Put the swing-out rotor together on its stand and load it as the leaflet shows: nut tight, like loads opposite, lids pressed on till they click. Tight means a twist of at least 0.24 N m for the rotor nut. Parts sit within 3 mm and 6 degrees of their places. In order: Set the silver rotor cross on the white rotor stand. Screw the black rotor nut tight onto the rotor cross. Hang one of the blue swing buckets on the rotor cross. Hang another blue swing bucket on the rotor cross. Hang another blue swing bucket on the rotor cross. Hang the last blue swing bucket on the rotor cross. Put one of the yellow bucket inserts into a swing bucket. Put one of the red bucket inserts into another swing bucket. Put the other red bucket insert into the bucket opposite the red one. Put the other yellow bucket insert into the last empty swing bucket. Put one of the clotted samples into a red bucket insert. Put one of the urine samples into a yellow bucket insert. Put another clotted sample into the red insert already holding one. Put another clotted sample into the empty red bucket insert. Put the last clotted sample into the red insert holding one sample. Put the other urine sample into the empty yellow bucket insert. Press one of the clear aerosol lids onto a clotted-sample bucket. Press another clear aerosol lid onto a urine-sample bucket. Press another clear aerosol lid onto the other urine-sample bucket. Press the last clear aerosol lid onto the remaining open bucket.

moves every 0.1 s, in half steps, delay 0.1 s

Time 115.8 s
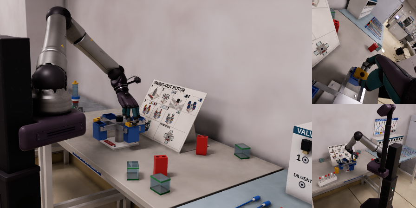C514 R477618636501600501557501418029t515526624i523570625m506570625r490543556l478542551e403508620

R509468495i501512500m500511500l501498505
R522454495501496502500t500490500i501507500r500498507l500499504
R548452493502488499500r500500504l500499503
R577460491503482498500r500500504l500500502
R606478485503474498500
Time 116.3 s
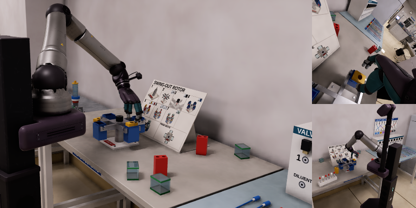C514 R480612636500600502559501419057t515510624i524583625m507582625r490541562l478540555e404504618

R626494485503470498500r500500502l500500502
R636504485502466496500r500500502
R640508484503464495500l500500502
R640510481503464495500r500499501
R642510483505464496500l501500501
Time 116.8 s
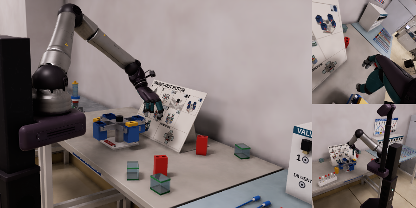C514 R504610634501600503573501432057t515511624i524583625m507582625r490541566l478540558e417505618

R643510481505464496500
R642510483505464496500l501499501
R643510481506464495500
R642510483506466495500
R637514483505466496500
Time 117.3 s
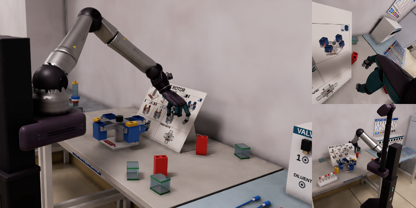C514 R532613631502600506588501452057t515511624i524583625m507582625r490540566l479539560e437508616

R627520484505470496500
R601530486505476496500
R572536491503482498500
R539534495
R519526498502494499500
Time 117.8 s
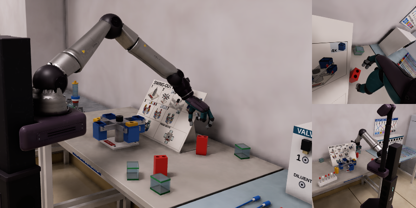C514 R555617629502600509595501470057t515511624i524583625m507582625r490540566l479539560e457514609

hold
R502508499
hold
hold
hold
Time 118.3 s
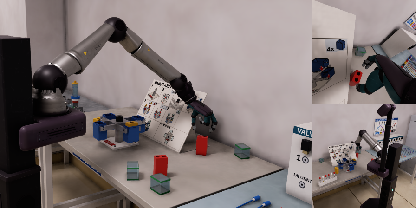C514 R557621629502600510596500472057t515511624i524583625m507582625r490540566l479539560e460516609

hold
hold
R499498498
R497498500
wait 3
R499510498
R500522500
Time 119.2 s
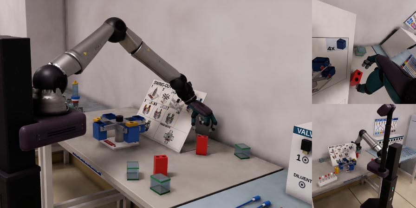C514 R557621629503600510596500472057t515511624i524583625m507582625r490540566l479539560e460516609

R498540501
R500548503
R498542501
R500528500
hold
